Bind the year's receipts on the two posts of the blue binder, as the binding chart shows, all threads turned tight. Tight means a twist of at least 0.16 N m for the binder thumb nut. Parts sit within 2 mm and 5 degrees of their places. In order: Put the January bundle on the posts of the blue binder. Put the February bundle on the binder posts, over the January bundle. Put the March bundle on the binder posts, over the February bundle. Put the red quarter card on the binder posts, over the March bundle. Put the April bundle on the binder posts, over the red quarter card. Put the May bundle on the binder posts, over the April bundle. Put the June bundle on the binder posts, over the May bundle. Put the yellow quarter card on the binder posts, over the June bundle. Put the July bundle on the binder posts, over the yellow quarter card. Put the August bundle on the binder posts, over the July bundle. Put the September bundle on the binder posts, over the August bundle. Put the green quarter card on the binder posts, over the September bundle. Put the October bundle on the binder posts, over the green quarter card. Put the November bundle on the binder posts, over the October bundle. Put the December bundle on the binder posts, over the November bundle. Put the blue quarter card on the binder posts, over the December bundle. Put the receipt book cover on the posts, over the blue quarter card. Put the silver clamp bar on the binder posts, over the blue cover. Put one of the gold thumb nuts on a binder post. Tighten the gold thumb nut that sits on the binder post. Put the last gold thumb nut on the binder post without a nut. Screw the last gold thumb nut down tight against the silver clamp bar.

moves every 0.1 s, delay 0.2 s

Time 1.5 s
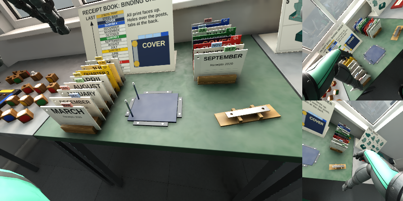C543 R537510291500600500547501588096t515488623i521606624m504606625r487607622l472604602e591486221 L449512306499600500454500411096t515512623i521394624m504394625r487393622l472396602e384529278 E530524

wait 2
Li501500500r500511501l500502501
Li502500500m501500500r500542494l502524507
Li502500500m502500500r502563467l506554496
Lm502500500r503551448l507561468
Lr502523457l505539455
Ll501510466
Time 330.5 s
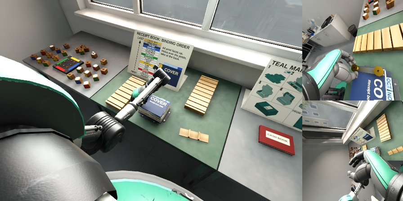C551 R583526301407474525505560580019t515530624i524564625m506564625r490540566l478539559e620541186 L483650367500600501600500507024t515473624i524434625m506434625r490460566l479461559e465595296 E532550

Lt502479494i499510497m499508497r500500497l500500498
Lt501482494m499506497l501500497
L499500500500508500500t501481493m500507497r500500497
L499500500500527500500t501482494i498510497r500500497l501499498
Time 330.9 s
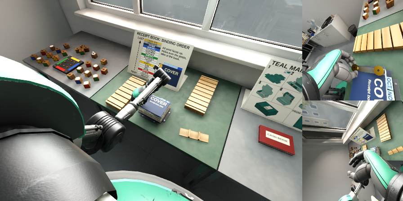C551 R583526301407474525505560580019t515530624i524564625m506564625r490540566l478539559e620541186 L483650367500600500600500506018t516470624i524436625m506437624r490460564l478460558e465595296 E532550

L498500500500544500500r500500497l500500498e456510485
L498501500499551500500t502481493i498510496l500500498
L499502500499552500500t502480493r500500497l500500498
L499502500499552499500t502482494i498509497l500499498
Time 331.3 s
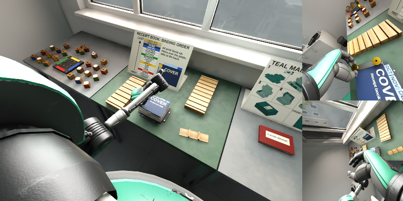C551 R583526301407474525505560580019t515530624i524564625m506564625r490540566l478539559e620541186 L483650367500600501593501462018t515470624i524437625m506437624r490460561l479460555e455598292 E532550

L499502500499552499500r500499497l500499498e441487495
L498503501500552499500t502481493i498510497l500499498
L498503501500552499500
L498503500499552499500r499499499l500499499
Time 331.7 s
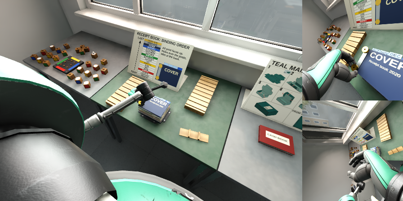C551 R583526301407474525505560580019t515530624i524564625m506564625r490540566l478539559e620541186 L483650368500600500549500413018t515469624i524437625m506437624r490460558l479459553e432596288 E532550

L498504500499552500500t502479493i498511497e459460518
L499504500499552499500i498512496m499508497r499498499
L499504500499549499500
L498503500499542499500m500508497
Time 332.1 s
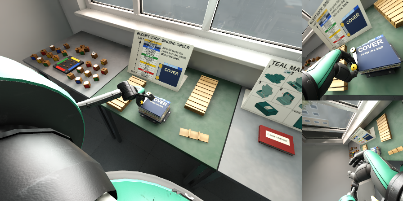C551 R583526301407474525505560580019t515530624i524564625m506564625r490540566l478539559e620541186 L484649368499600500465500406017t515469623i524436625m506437624r490458556l478458551e413583293 E532550

L498503501499535499500
L498504501499532500500
L498503501500533500500
L498504500500534500500
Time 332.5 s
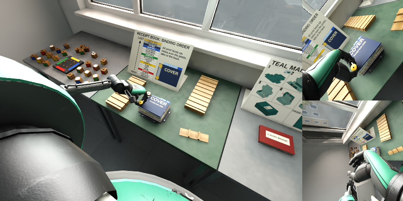C551 R583526301407474525505560580019t515530624i524564625m506564625r490540566l478539559e620541186 L484649368500600500418500442017t515469623i524437625m506437623r490457556l478458551e407568303 E532550

L499504500499536500500
L500503500498543500500
L500503499499549500500
L500503499499552500500
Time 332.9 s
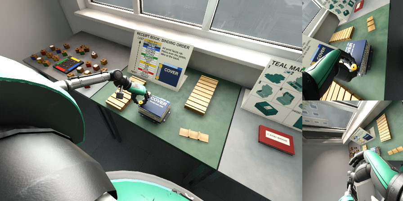C551 R583526301407474525505560580019t515530624i524564625m506564625r490540566l478539559e620541186 L484649368500600500400500490017t515468623i524436625m506437624r490457556l478458551e412569307 E532550

L500502498499553501500
L500501498499553502500
L499501498499548502500t502485495i499509497m500506498
L499500499499531501500t501495499i500502500m500502500
